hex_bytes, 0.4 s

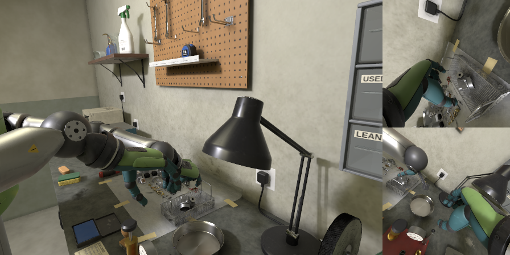R -88 244 445, 19 97 17, 77 -25 59, 45, tips 15 16 124, 21 76 126, 4 77 125, -13 77 121, -27 80 109. L -38 401 758, -22 85 48, -92 -1 -39, 54, tips 15 0 124, 15 -94 125, 7 -43 73, -10 -41 64, -22 -40 57. Camera 496, -1 23 97, 100 4 0

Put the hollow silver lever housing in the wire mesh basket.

80080080080080080087180080080080080080080080080080080080080080080054D98B5E080080080070180080080080080080080080681480080280E800800800
